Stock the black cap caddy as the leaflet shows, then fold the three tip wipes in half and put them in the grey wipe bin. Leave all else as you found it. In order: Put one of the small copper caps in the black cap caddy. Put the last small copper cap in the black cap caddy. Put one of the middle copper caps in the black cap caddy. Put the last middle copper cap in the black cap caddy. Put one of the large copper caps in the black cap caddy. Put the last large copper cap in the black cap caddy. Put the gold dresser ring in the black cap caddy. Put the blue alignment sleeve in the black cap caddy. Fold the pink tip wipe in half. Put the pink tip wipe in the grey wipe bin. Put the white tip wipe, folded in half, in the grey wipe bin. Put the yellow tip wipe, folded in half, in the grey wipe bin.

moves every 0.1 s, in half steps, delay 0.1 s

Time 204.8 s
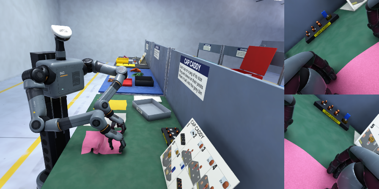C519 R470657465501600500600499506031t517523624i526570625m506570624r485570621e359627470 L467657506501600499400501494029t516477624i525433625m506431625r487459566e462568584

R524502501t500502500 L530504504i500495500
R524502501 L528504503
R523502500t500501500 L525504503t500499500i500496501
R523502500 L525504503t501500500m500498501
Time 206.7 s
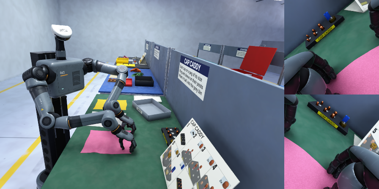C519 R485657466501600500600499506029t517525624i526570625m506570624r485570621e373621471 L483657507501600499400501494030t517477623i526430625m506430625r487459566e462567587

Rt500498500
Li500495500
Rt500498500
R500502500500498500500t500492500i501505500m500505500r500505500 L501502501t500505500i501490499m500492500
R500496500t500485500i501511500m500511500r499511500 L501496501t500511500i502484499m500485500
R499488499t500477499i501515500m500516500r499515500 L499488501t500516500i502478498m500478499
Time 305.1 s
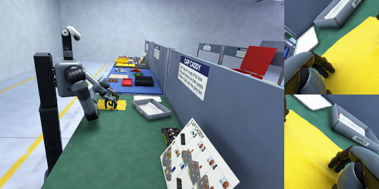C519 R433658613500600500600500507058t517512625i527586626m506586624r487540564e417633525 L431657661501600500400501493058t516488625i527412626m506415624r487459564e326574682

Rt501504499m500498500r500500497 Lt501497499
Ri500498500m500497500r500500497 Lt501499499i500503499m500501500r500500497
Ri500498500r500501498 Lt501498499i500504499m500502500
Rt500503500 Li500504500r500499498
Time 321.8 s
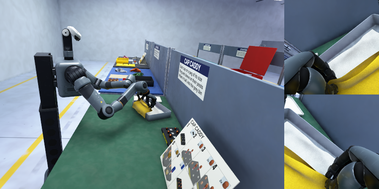C519 R524635580500600500589500545000t518540622i524557625m506554625r486543556e446618506 L503635621500600500411500454000t518459621i524442624m506447623r486457557e398612641

hold
hold
hold
hold
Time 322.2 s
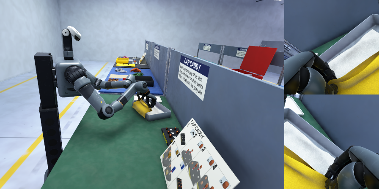C519 R524635580500600500589500545000t518540622i524557625m506554625r486543556e446618506 L503635621500600500411500454000t518459621i524442624m506447623r486457557e398612641

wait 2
R501500501 L503500500
R506502503 L506502503
R511504506 L511504506
R516506507 L517506508
R520508511 L520508511
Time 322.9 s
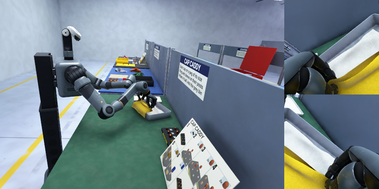C519 R525636580500600500589500545000t518540622i524557625m506554625r486543556e446618506 L504636622500600500411500454000t518459621i524442624m506447623r486457557e399611641

R521510513 L523508511
R523510511 L523508511e516482504
R524508513 L523508511e516478510
R524508513 L523508514e516478507
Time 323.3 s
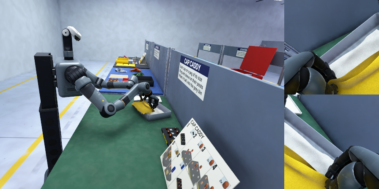C519 R530638583500600500589500545000t518540622i524557625m506554625r486543556e449616510 L509638624500600500411500454000t518459621i524442624m506447623r486457557e402608640

R524508513 L523508514e516480504
R523508511 L523506511
R523506511 L523506511
R521504510 L521504510
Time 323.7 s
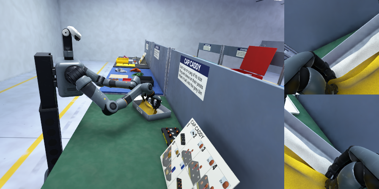C519 R535640586499600500589501545000t518540622i524557625m506554625r486543556e451613513 L514640627500600500411500454000t518459621i524442624m506447623r486457557e405604641

R518504510 L518504510
R513504507 L513502507
R507500504 L507500504
hold
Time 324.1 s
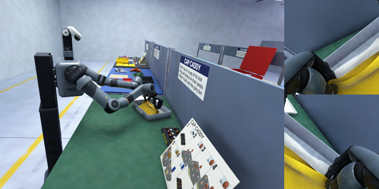C519 R539641588499600500589501545000t518540622i524557625m506554625r486543556e453611517 L518641629500600500411500454000t518459621i524442624m506447623r486457557e408601639

L500500500
hold
Rm500485492
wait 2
R501502499 L500502500
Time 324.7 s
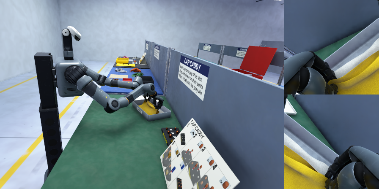C519 R540641588500600500589500545000t518540622i524557625m506553625r486543556e453611517 L519641629500600500411500454000t518459621i524442624m506447623r486457557e408601639

R504504501 L503504503
R507508504 L507508504
R509512506499500499500 L510512504
R510516504 L511514506
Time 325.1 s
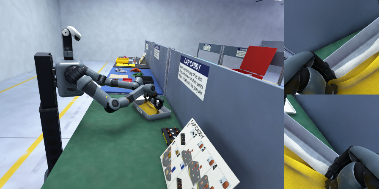C519 R541642588500600500589500545000t518540622i524557625m506553625r486543556e454611518 L520642630500600500411500454000t518459621i524442624m506447623r486457557e409601638

R511516506 L511516506
R511518506 L510518504500502500500
R511518506 L509520506
R509518506 L509518506
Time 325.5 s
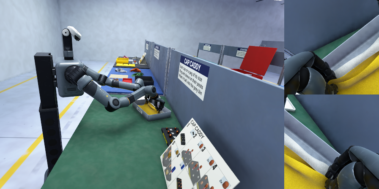C519 R543646589500600499589500545000t518540622i524557625m506553625r486543556e454610520 L522646631500600500411500455000t518459621i524442624m506447623r486457557e410599636

R506514503 L507514504
R504510501 L504510501
R501506501501500499500 L503506500
R501502501
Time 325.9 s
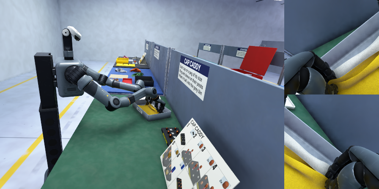C519 R545649590500600499589500545000t518540622i524557625m506553625r486543556e454609522 L524649632500600500411500455000t518459621i524442624m506447623r486457557e411599634

hold
R500500500
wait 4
Rt501515494i499490496m500493495r500499502 Lt501486494i499508497m500505497r500501502
Rt499496500i500504499m500507499r500499505 Lt500505500i500495500m500492500r500502506
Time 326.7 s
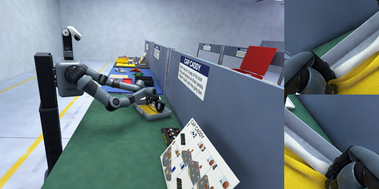C519 R545649590501600500589499545000t518540622i524557625m506553625r486543556e454610522 L524649632500600500411500455000t518459621i524442624m506447623r486457557e412599634

Rt499483502i501514500m500515500r500500507 Lt499518502i501487501m500483501r500501507
Rt499480502i501516500m500518500r500500507 Lt499521502i501485500m500481501r500501506
Ri501512501r500499505 Li501490501m500487501r500501505
Rt500494500i500504500m500506500r500498504 Lt500507500m500495500
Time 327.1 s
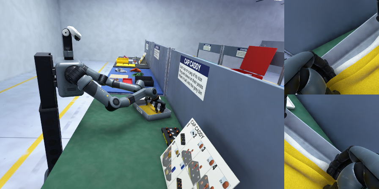C519 R545649590501600500589499545029t517525623i526571625m506569624r487542564e454610522 L524649632500600500411500455029t517475623i526429624m506430624r487459564e412599634

Rr500499502 Lt500501500
Lm500501500
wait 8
R501498501 L503498503
R506496503 L506496506
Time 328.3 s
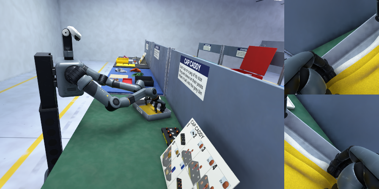C519 R545649590501600500589499545035t517522623i526572625m506572624r487540567e454610522 L524649632500600500411500455034t517478623i526428625m506428624r487460567e412599634

R510490507 L510492507
R516486510500500503500 L516486507500498500500
R518480510 L518480510
R518476510500500500500 L518476510
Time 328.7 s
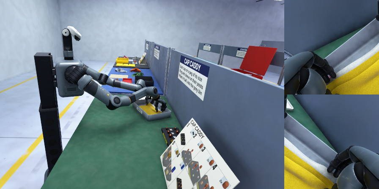C519 R547647592500600500589500545035t517522623i526572625m506572624r487540567e456607524 L526647633500600500411500454034t517478623i526428625m506428624r487460567e414596633

R514472508 L516472507
R511470506 L511470506
R507468501 L507468504
R504466501 L506466503
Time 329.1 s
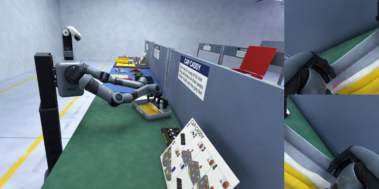C519 R551642593500600500589500545035t517522623i526572625m506572624r487540567e459603527 L529642635500600500411500454034t517478623i526428625m506428624r487460567e417591631

R501468501 L501466501
R500468500 L500468500
R496466499 L496468499
R492468497 L490468496
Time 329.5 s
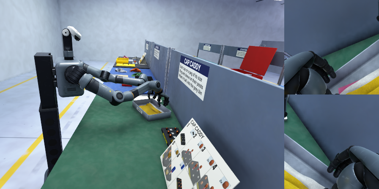C519 R551635594500600500589500545035t517522623i526572625m506572624r487540567e460601527 L530635635500600500411500454034t517478623i526428625m506428624r487460567e417589632

R486472492 L486472494
R483474489 L483474494
R482476487 L479476493
R479478487 L476478493e486510525
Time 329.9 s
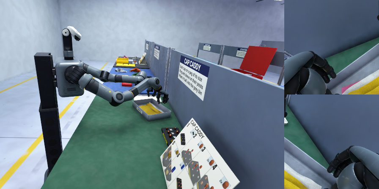C519 R548628592500600500589500545035t517522623i526572625m506572624r487540567e460601525 L527628634500600500411500454034t517478623i526428625m506428624r487460567e416590636

R476480487 L473482490
R476484487 L473484490
R475484486 L475484489
R475486486 L473486490
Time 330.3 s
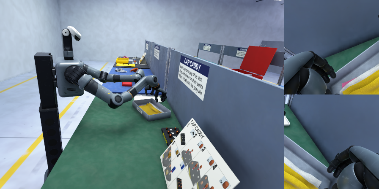C519 R543624589500600500589500545035t517522623i526572625m506572624r487540567e459604521 L522624632500600500411500454034t517478623i526428625m506428624r487460567e412593641

R476488487 L475488489
R480492489 L477492492
R486494492 L484494496
R491498494 L492498497
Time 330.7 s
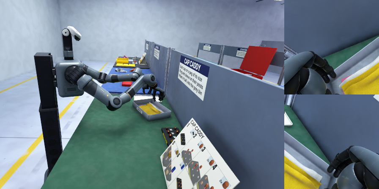C519 R538621586500600500589500545035t517522623i526572625m506572624r487540567e457607517 L516621630500600500411500454034t517478623i526428625m506428624r487460567e409596643

L497498497
hold
hold
hold
R494496497t500494500i501506500m500506500e501498490 L493498499t500506500i501495499m500494500
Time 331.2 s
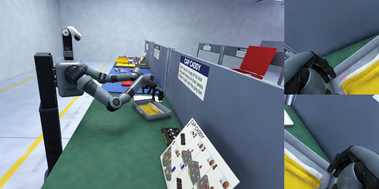C519 R537621586500600500589500545035t517522623i526572625m506572624r487540567e457607516 L515621630500600500411500454034t517478623i526428625m506428624r487460567e409597643

R487492493t500488500i501511500m500511500 L484494496t500512500i501489499m500488500
R477486489t500483500i501516500m500516500 L473486493t500516500i501484500m500484500
R467482485t500482500i502517500m500517500 L463482489t500518500i502483500m500483500
R459478479t500482500i501514500m500518500 L453478487t500515501i502483500m500483500
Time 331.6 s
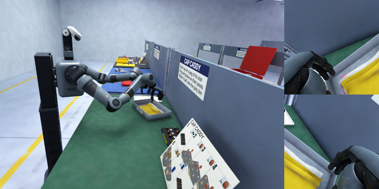C519 R535619584500600500589500545056t517511623i527583625m506583624r487540567e456608514 L512619629500600500411500454055t517489623i527417625m506417624r487460567e407599645

R455476477t500485499i501513500m500517500 L446476489t500516499i501487500m500483500
R450476479t500488498i501510499m500513500 L442476490501502501500t500513498i501491500m500487500
R448478482m500507500 L441478492i500495499e473514521
R448480485i500504499 L441480497i500496499
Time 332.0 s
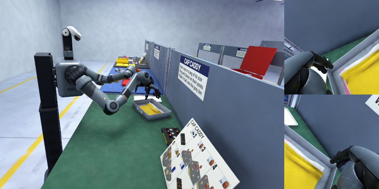C519 R525614580500600500589500545096t517491623i529602625m506605625r487540567e453611509 L500614626500600500411501455096t517509623i529398625m506396625r487460567e401603648

R446482489i500503499 L439484502
R445484493 L439486504
R443486494500502500500 L441486506499502501500
R443488494 L439488507
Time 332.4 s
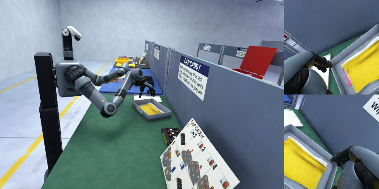C519 R513610577500600500589500545096t517487622i529604624m506607625r487540567e449615506 L487610626500600501411501455096t517513622i529395624m506393625r487460567e394607652

R442488496 L438490509
R443488497499502501500 L439490510501502501500
R443490497 L439490513
R443492500 L441492514500502503500
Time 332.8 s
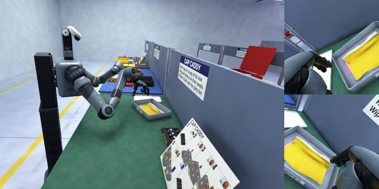C519 R500608576501600500590499544096t517487622i529602625m506607625r487540567e445618504 L474608628501600500410501456096t517513622i529395624m506393625r487460567e386611655

R443492500499502501500 L441492514
R442494502 L441494517499502501500
R443494503 L442496519e453508519
R448496504501502501500 L448496519e458506517
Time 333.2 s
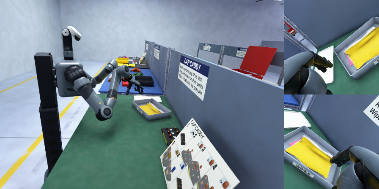C519 R487606576501600500590500543096t517487622i529602625m506607625r487540567e442620504 L460606631500600500409500457096t517513622i529395624m506393625r487460567e377614658

R456498504 L456496519501502501500
R470500504 L470498513
R483500503 L483500509
L493500504
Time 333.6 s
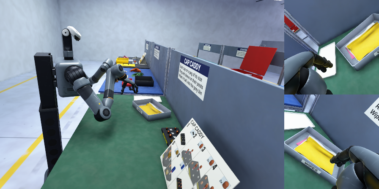C519 R478605577500600500591499542096t517487622i529602625m506607625r487540567e440622505 L450606635500600500409500458096t517513622i529395624m506393625r487460567e368616661

R499500499
hold
hold
hold
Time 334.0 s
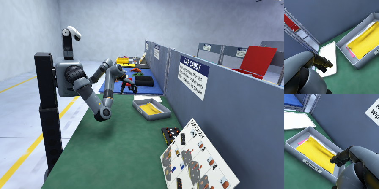C519 R477606577500600500591500542096t517487622i529602625m506607625r487540567e440622505 L449606636500600501409500458096t517513622i529395624m506393625r487460567e367616661

hold
hold
hold
hold
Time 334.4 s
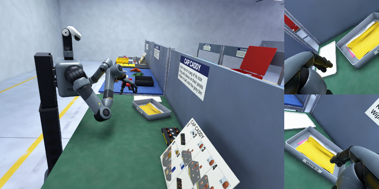C519 R477606577500600500591500542096t517487622i529602625m506607625r487540567e440622505 L450606636500600501409500458096t517513622i529395624m506393625r487460567e368616661

hold
hold
hold
hold
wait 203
done
